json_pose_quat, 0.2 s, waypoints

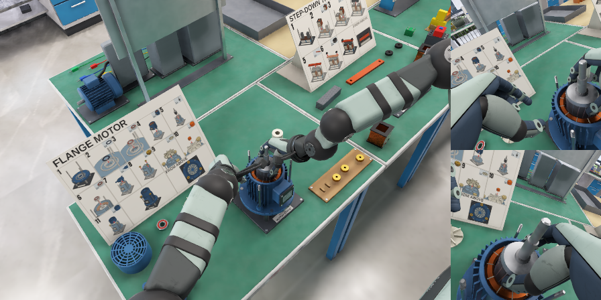R 564 -81 179, 17 40 -90, 91 -40 -1, 46, tips 12 10 105, 20 68 106, 5 69 105, -8 36 47. L 568 13 228, -6 -48 -88, -99 12 0, 16, tips 13 -19 104, 13 -59 105, 5 -36 62, -9 -34 56. Base. Camera 179 297 902, 53 -35 -77, -64 -76 -10
{"right": {"position": [0.564, -0.081, 0.179], "rotation": [0.125, -0.818, -0.531, -0.183], "gripper": 0.046, "thumb": [0.012, 0.010, 0.105], "index": [0.020, 0.068, 0.106], "middle": [0.005, 0.069, 0.105], "ring": [-0.008, 0.036, 0.047]}, "left": {"position": [0.568, 0.013, 0.228], "rotation": [0.188, 0.642, -0.725, 0.164], "gripper": 0.016, "thumb": [0.013, -0.019, 0.104], "index": [0.013, -0.059, 0.105], "middle": [0.005, -0.036, 0.062], "ring": [-0.009, -0.034, 0.056]}, "base": [0.000, 0.000, 0.000]}

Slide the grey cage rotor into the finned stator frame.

{"right": {"position": [0.563, -0.081, 0.179], "gripper": 0.031, "thumb": [0.018, 0.048, 0.093], "index": [0.018, 0.049, 0.102], "middle": [0.004, 0.048, 0.099], "ring": [-0.008, 0.035, 0.047]}, "left": {"position": [0.567, 0.014, 0.229]}}
